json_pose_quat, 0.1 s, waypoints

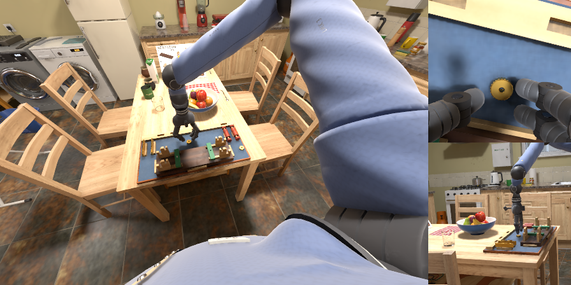R 710 -14 69, 0 0 -100, 17 -99 0, 32, tips 0 -28 177, 15 26 178, -15 27 178. Base. Camera 132 -23 671, 63 -16 -76, -25 -97 0
{"arm": {"position": [0.710, -0.014, 0.069], "rotation": [0.002, 0.996, 0.084, 0.001], "gripper": 0.032, "thumb": [0.000, -0.028, 0.177], "index": [0.015, 0.026, 0.178], "middle": [-0.015, 0.027, 0.178]}, "base": [0.000, 0.000, 0.000]}

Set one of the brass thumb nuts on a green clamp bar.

{"arm": {"position": [0.710, -0.015, 0.060], "rotation": [0.001, 0.997, 0.082, 0.000], "index": [0.015, 0.027, 0.178], "middle": [-0.015, 0.027, 0.177]}}
